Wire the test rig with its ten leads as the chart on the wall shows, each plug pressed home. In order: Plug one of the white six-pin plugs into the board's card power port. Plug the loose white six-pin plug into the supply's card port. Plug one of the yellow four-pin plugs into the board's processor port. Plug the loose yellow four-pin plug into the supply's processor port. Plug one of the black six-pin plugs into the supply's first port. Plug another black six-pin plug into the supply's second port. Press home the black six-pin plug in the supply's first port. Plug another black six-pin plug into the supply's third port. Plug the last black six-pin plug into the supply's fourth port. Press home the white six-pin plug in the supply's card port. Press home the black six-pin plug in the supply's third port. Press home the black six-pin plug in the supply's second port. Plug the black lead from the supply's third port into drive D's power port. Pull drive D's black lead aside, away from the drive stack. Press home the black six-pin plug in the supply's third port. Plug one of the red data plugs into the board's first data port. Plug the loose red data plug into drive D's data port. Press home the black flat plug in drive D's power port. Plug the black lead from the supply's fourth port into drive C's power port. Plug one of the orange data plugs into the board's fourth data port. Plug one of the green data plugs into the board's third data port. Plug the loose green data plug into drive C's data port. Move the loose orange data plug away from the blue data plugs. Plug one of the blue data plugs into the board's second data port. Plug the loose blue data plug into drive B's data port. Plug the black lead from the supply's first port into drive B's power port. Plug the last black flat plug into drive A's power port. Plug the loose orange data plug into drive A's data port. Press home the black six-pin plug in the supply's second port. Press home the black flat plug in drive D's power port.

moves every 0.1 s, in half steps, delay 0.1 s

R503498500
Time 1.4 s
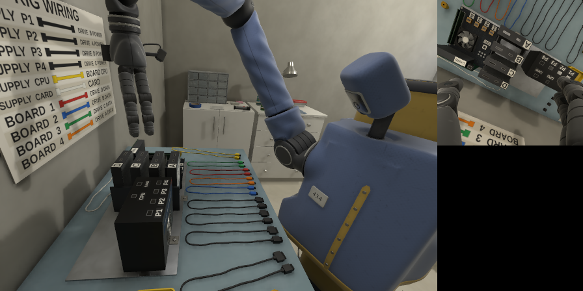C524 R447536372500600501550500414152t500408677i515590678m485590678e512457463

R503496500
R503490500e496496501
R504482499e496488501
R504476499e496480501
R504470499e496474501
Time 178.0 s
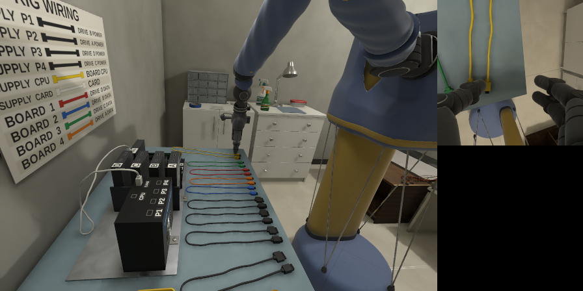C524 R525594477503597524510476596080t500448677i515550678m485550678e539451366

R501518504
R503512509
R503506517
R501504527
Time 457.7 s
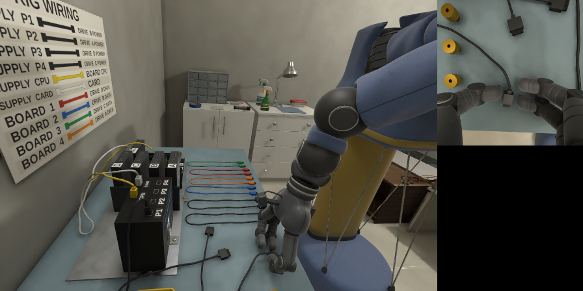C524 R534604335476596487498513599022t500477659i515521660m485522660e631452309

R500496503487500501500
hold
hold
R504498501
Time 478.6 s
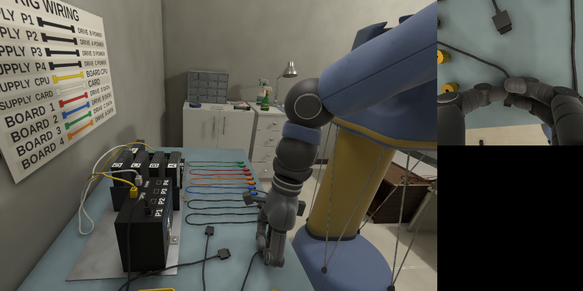C524 R533604337493599493513508599000t500485659i515501655m485515662e618448313

R482472507
R486466503e484482510
R490464498
R494474500
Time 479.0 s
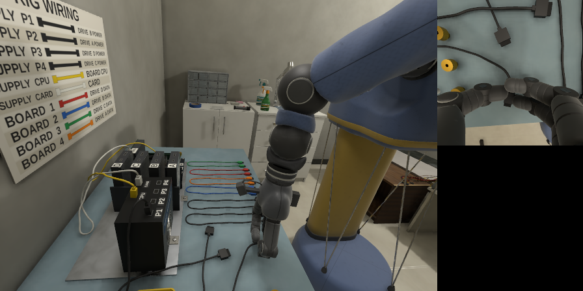C524 R529598338493599493512508599000t500485659i515501655m485515662e616444314

Rm500484491
R501496501
hold
R501492499
R496470487
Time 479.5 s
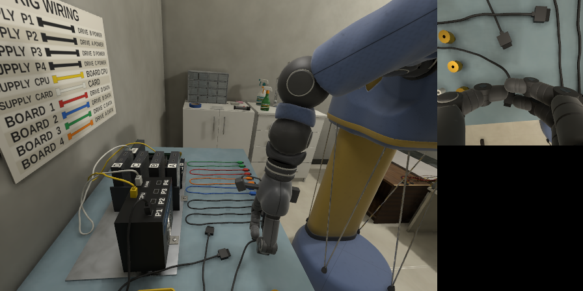C524 R528596337493599493513508599000t500485659i515501655m485515662e616442315

R490446476
R488434467
R483434466
R479440462e494468514
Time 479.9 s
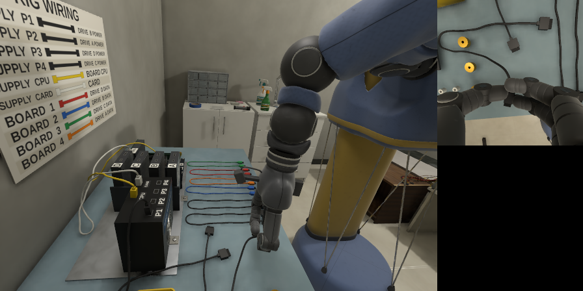C524 R526587332492599493513508599000t500485659i515501655m485515662e619436316

R474444461
R472444460
R476448462
R486464477
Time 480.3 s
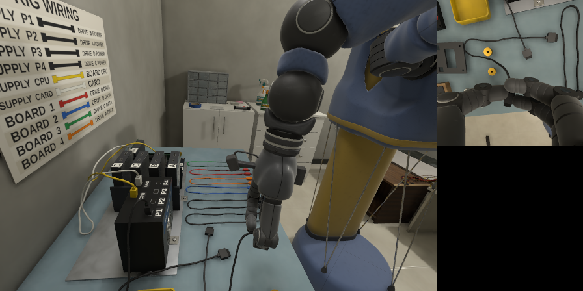C524 R521575324493599493513508599000t500485659i515501655m485515662e619429319

Rt500511494m500484490
R501496501
hold
hold
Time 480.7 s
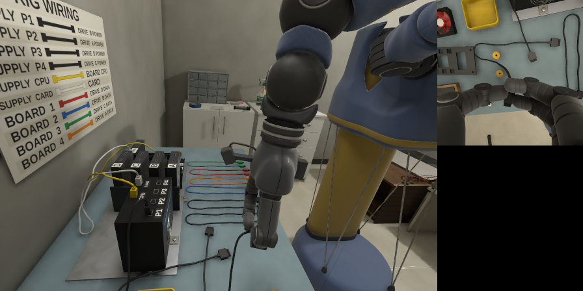C524 R519571320493599493513508599000t500485659i515501655m485515661e619427320

R500496500500500503500
R490486496503496514500
R482476490507492527500
R480472486508492534500
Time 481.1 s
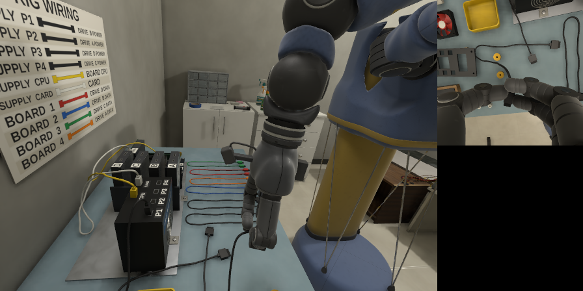C524 R517570320488599493511508599000t500485659i515501655m485515661e622428319

R476472487508492537500
R475472488507492538500
R475474488507492538500e585560473
R475474491507492538500e580566476
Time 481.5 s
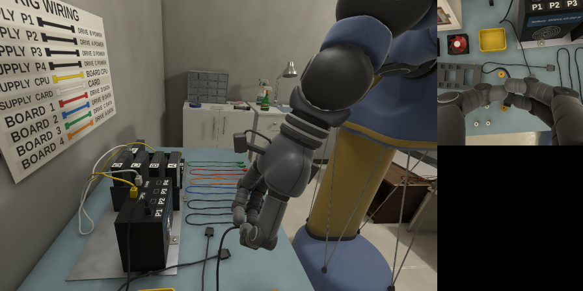C524 R511564317464593497503504600000t500485659i515501655m485515661e641436312

R475474494507492538500e578574477
R476476495505492540500e572580480
R475476500505492540500m500483489
R473476504504492538500
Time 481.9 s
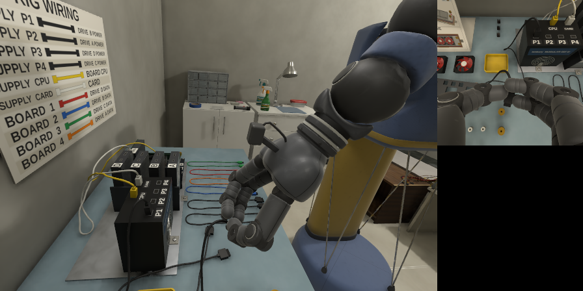C524 R505559315441581498497500600000t500485659i515501655m485515661e658449308

R474480508502492540500
R474482517502492540500
R474482519502492540500
R474486525502492540500e533616496
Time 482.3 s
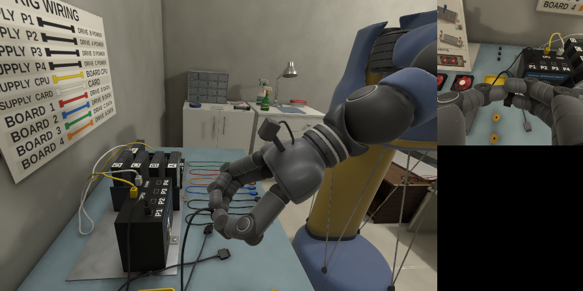C524 R498555316422562496491495599000t500485659i515501655m485515661e670467306

R474490528501492541500
R476494529500492540500
R477500531500492540500
R477506531500492540500e508658520
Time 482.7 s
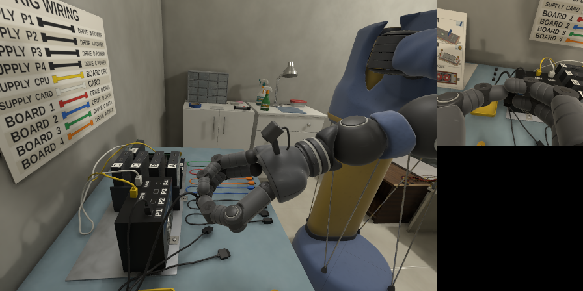C524 R492553321408539491487491599000t500485659i515501655m485515661e676491306

R478514532500490540500e497664528
R478518535498490541500e487668538
R474520536498492541500
R464524538498492538500
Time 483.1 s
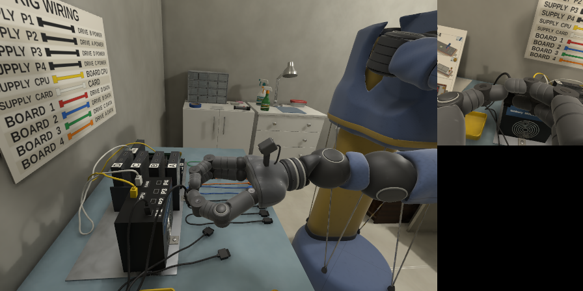C524 R486555327402513485483487598000t500485659i515501655m485515661e676523311

R454524539497492534500
R450518535498494524500
R449512528e436560523
R449508522500498506500e438532511
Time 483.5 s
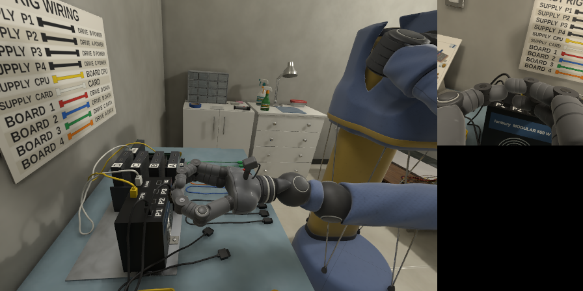C524 R477560333402491480482485597000t500485660i515501655m485514661e666550321

R455506519
R472502514
hold
hold
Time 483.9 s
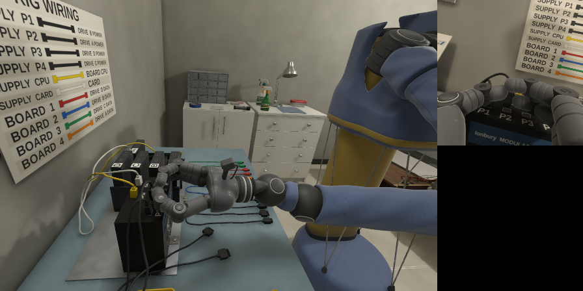C524 R468562337403489480481484597000t500485660i515501655m485514661e656555323

hold
hold
hold
R501502504500504506500
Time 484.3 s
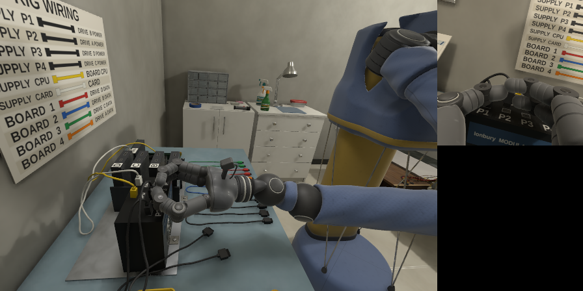C524 R468561337403489480481484597000t500485660i515501655m485514661e656556323

R504504504503508511500
R506504503
R503498503500502503500
R501496504
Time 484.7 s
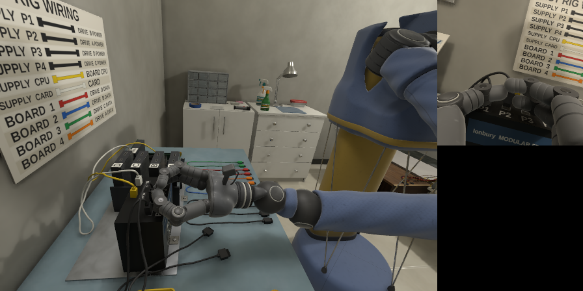C524 R468563337403484483486482597000t500485660i515501655m485514661e657558324

hold
hold
hold
R501498501500498503500
R503500503500496503500
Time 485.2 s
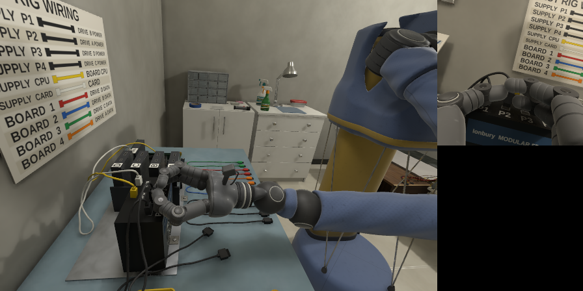C524 R468563337403484483486482597000t500485660i515501655m485514661e657558324

R503502503
R503502500
R501502501
R501502504
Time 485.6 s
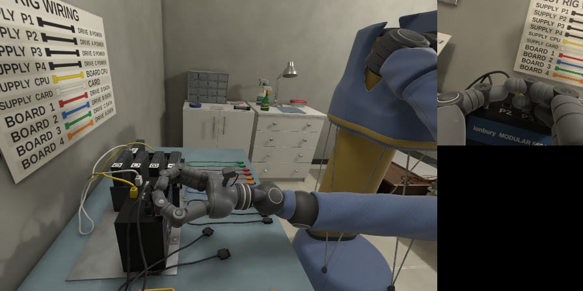C524 R468564337403483481484482597000t500485660i515501655m485514661e656560326

R501502504
R501504501
hold
hold
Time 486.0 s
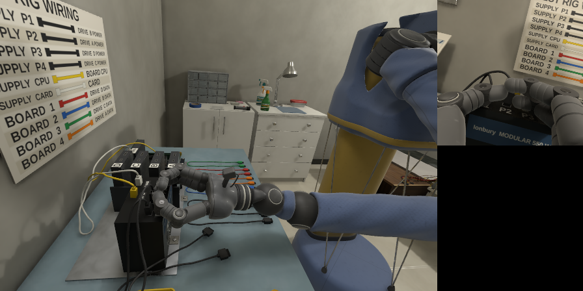C524 R468564337403483481484482597000t500485660i515501655m485514661e656561326

R501504501
R501506501
hold
R500506503
R500506503
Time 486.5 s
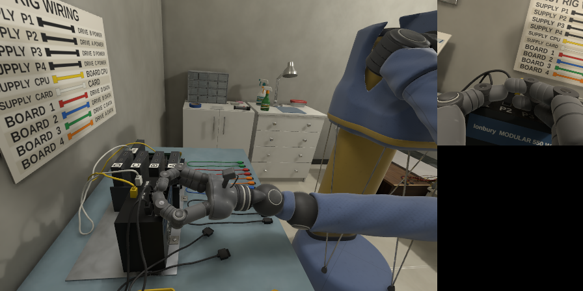C524 R468565337403483481484482597000t500485660i515501655m485514661e656561326

R501506501
hold
hold
Rt500505497m500491495
R501502501t500500499m500499500
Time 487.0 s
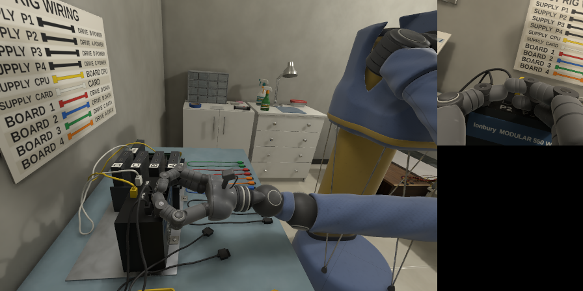C524 R468565337403483481484482597000t500485660i515501655m485514661e656561326

R503500503t500498500i500502500m500501500
R503498503t500497500i500503500m500503500
R500494503497496491500t500496500i500505500m500505500
R499490501495490483500t500493500i500511502m500507500e489472483
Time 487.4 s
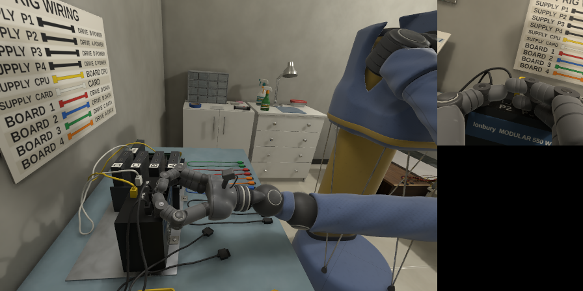C524 R468565338403483481484482597003t500484660i515502655m485515661e656561326

R496488501493488479500t500494499i500512503m500505499
R494490500495490480500t500499499i500510504m500500499
R497492500496494487500i500506503
Rt500502500i500504502
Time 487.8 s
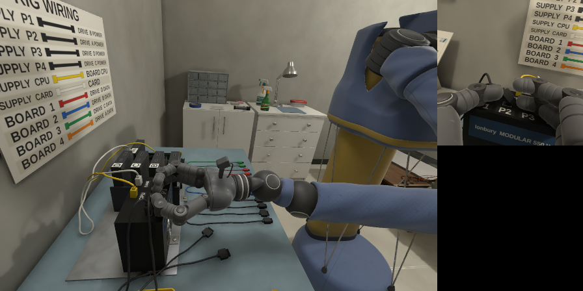C524 R467564337403496475475489596017t500478659i515514658m485521660e654555322

hold
hold
Rt500505500i500497501m500496500
Rt500501500i500496501m500495500
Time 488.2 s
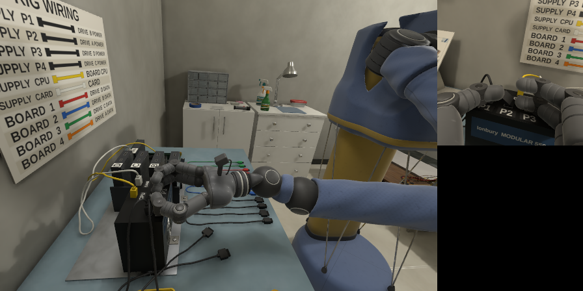C524 R467564337404498474474491596016t500480658i515518659m485519660e654554322

Ri500495500m500495500
Rt500499500i500495500m500501500
Ri500495500
Ri500495500
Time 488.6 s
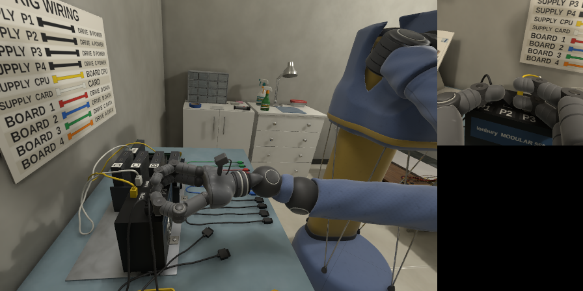C524 R467564337404498474474491596011t500481659i515513660m485516661e653554322

Ri500495500
Rt500502499i500500499m500497499
Rt500504498i500500498m500496498
Rt500505498i500500498m500495498
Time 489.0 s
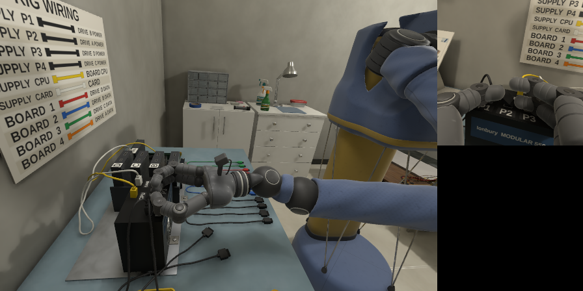C524 R467564337404498474474491596009t500481659i515508660m485517660e654554322

Rt500504499i500499500m500496499
hold
Rt500504499i500499500m500496498
Rt500504498i500498499m500495497
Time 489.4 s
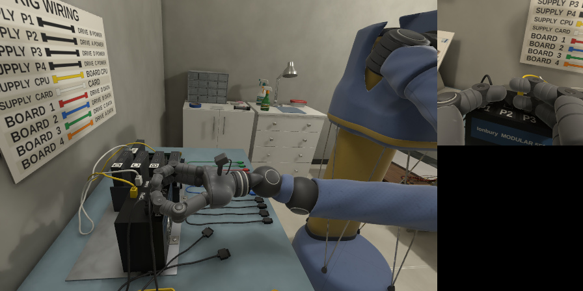C524 R467564337404498474474491596006t500483658i515508659m485516661e653554322

hold
Rt500505497i500498499m500494497
Rt500507497i500496499m500492497
Rt500508496m500492496
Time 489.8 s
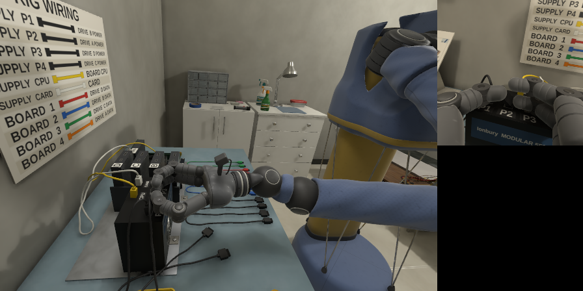C524 R467564337404498474474491596005t500483658i515506658m485516661e653554322

Ri500497499
Rt500508496m500491495
Rm500491496
Ri500499500
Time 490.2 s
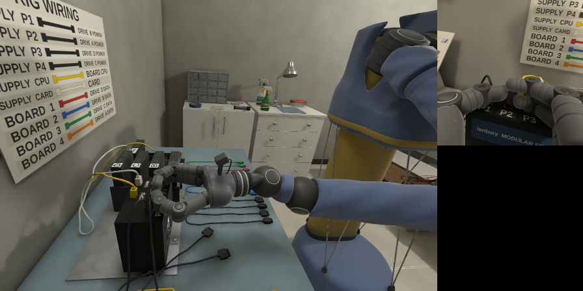C524 R467564337404498474474491596002t500485658i515503657m485516661e653554322

hold
hold
R499498504t500509496i500498499m500489495
R499494504
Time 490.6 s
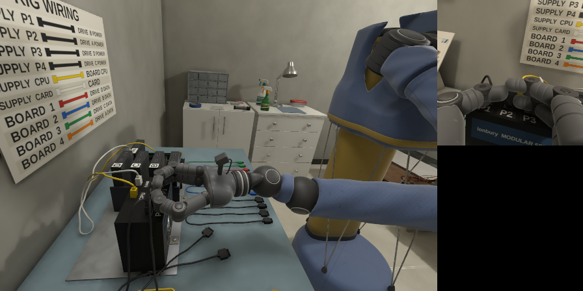C524 R467564337404498474474491596001t500485658i515502657m485516661e653554322

R501492504i500498499m500488494
R504492504t500508496i500497499
R507488502m500489494
R507486502
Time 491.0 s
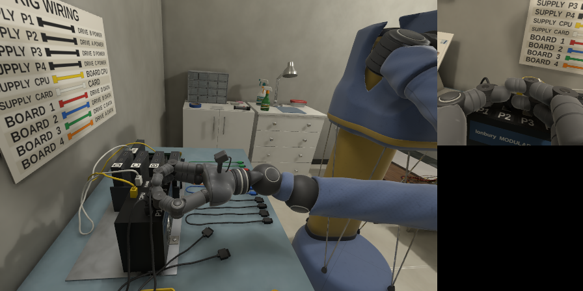C524 R466563337403498474474491596000t500490656i515501657m485512660e653553322

Rt500506498i500495499m500493497
hold
Rt500506497
Rt500507496i500494497m500496498
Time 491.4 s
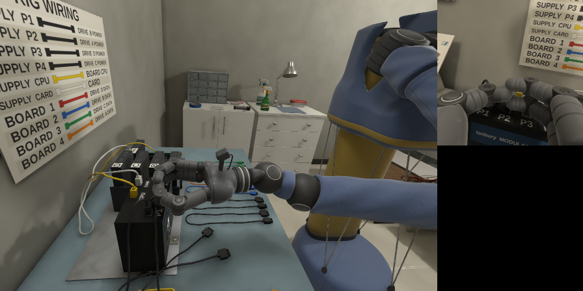C524 R467561337403498474474491596000t500492657i515502658m485505657e654553321

Rt500506497i500498498m500497499
hold
Rt500503499i500500499m500499500
Rt500499500i500501501m500501501
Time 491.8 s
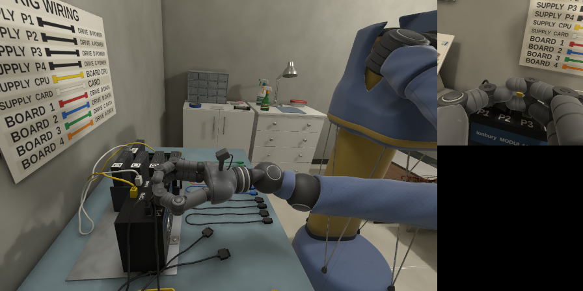C524 R467561337404498474474491596000t500493657i515503658m485504658e654553321

Rt500498500i500503501m500502501
Rt500498500
R506488503t500497501i500505501m500504501
R508476503t500491502i500511502m500510501
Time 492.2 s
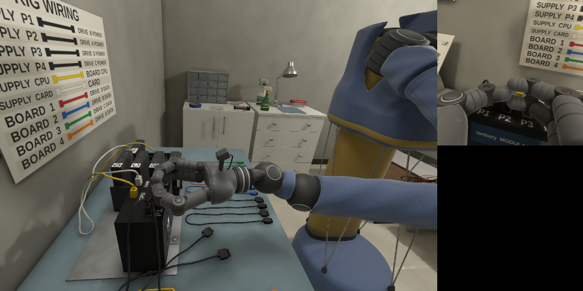C524 R467561337404498474474491596000t500491658i515505659m485506659e654553321

R521466505t500486501i500516501m500515501
R535460508t500488500i500514500m500514500
R547458508e537476489
R551458509m500504500e540474489
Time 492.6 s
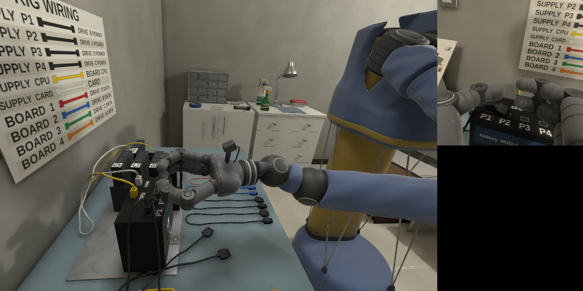C524 R471556338404498474474491596019t500478659i515520660m485520660e658550320

R537472506
hold
R501496501
hold
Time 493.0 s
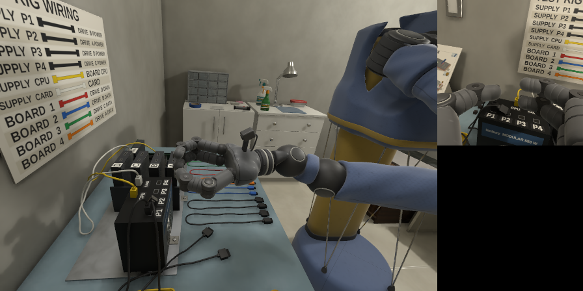C524 R479550339403498474474491596026t500475658i515523660m485523660e664546318

hold
R503496503
R503496503
R504496501
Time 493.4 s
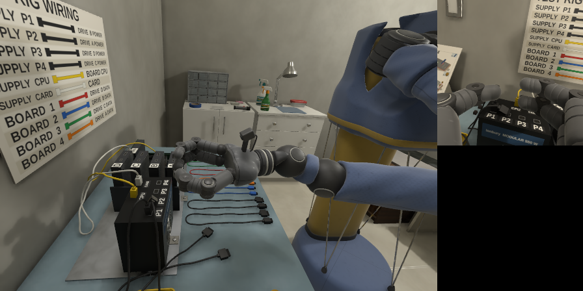C524 R478550339404498474474491596026t500475658i515523660m485523660e664546318

hold
hold
hold
R500492503502504484500t500498500i500502500m500502500
R499488501506508469500
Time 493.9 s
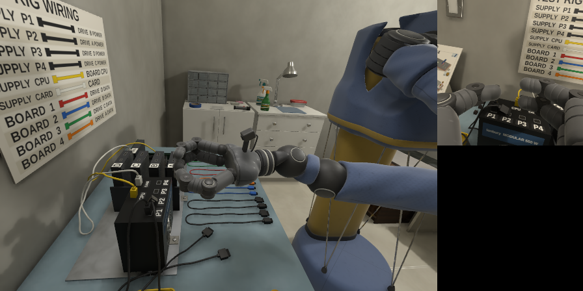C524 R479550338404498474474491596026t500475658i515524660m485523660e665546318

R500484500506510463500i500501500e489348443
R501486501505512462500e478336449
R500486500505512459500e467334457
R500488500505510459500e457338467
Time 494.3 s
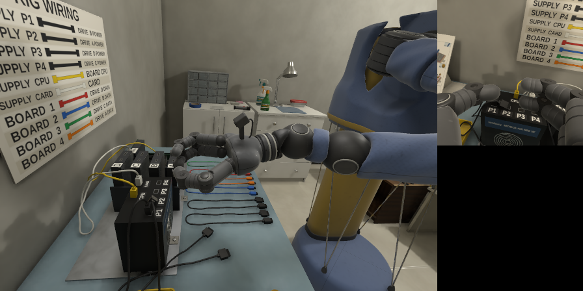C524 R478549339404521481479493597029t500473658i515525660m485525660e663519308

R499488501505510459500e447344477
R499486501502510459500e435346488
R499486501502510459500e427358496
R499488501502510459500e425368506
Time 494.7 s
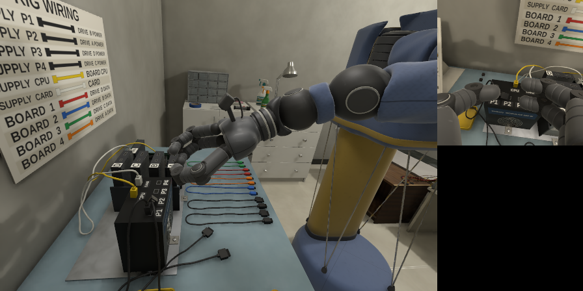C524 R478548338413547488485496599029t500473658i515525660m485525660e654488304

R497486500501510458500
R497486503499510459500
R496488504499510459500
R496490504498512460500
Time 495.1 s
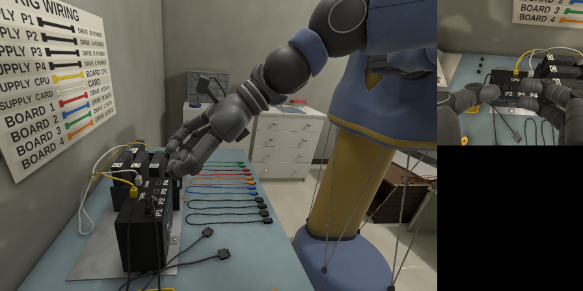C524 R477547338429570494491499600029t500473658i515525660m485525660e639462306

R494490503498512460500
R494490503496512462500
R493492504495514463500
R494492506495514463500e396436551
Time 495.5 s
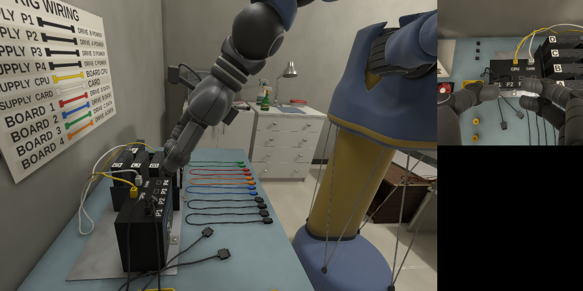C524 R477546338451587498500502600029t500473658i515525660m485525660e622444313

R493494504492516463500
R493496504492518463500
R493498504492520466500
R491500503491520467500
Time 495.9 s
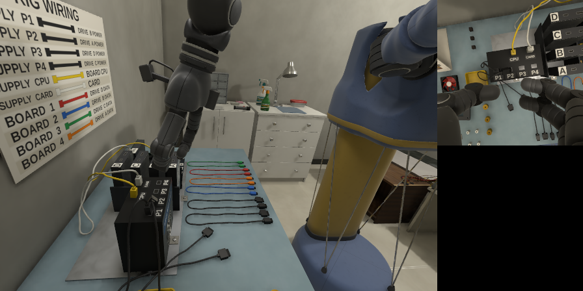C524 R476546338476597498513505599029t500473658i515525660m485525660e601431324

R491502503488522470500
R493504504488524473500
R493504504489528474500
R494506503489530477500
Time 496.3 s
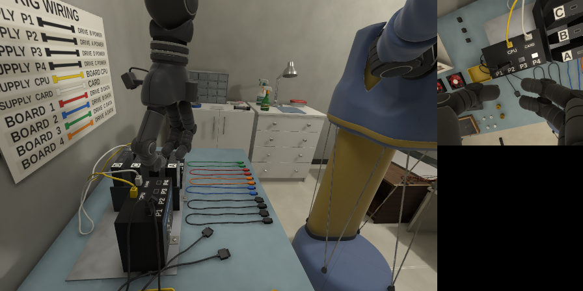C524 R475547338497600493530508595029t500473658i515525660m485525660e582423338

R493508504487532481500
R494512503487534484500
R493514501489536489500
R493514501493536493500
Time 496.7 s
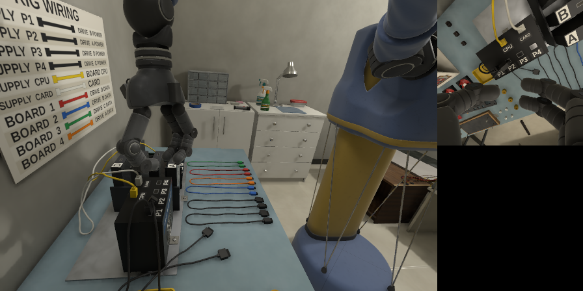C524 R473549338509598484553509584029t500473658i515525660m485525660e568420351

R496514501496538496500
R494516503496538499500e479500521
R494516503496538499500
R494516503496538499500
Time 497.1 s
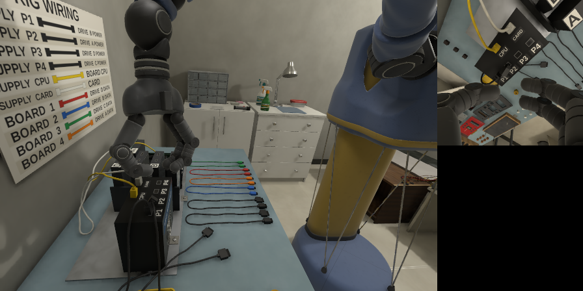C524 R471554338507597477575510565029t500473658i515525660m485525660e564418356

R493516501497538500500
R494518500497538500500
R496518499497538500500
R496514501497536500500
